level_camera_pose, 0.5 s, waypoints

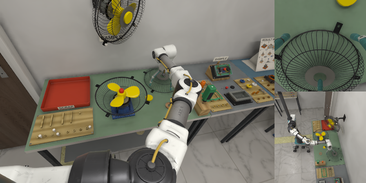R 229 740 819, 3 99 13, -72 -7 69, 168, tips 0 -91 200, 78 45 200, -78 45 200. Base. Camera 1601, 4 72 69, 100 -6 0
R557685455503599513428493569168t500500500i500500500m500500500 B500500500

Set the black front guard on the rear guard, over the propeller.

R558692455504599513428493569168 B500499500
